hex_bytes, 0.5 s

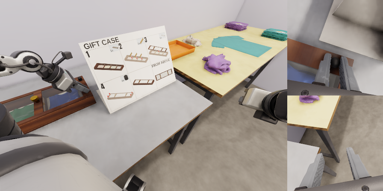R 354 277 245, 37 66 65, 87 0 -50, 42. L -269 343 388, 40 85 36, 66 0 -75, 17. Base. Head 30 45. Camera 418, 0 71 71, 100 0 0

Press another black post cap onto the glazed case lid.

8008008008008008009D581D8017AC7F7810816DAF800800800800800
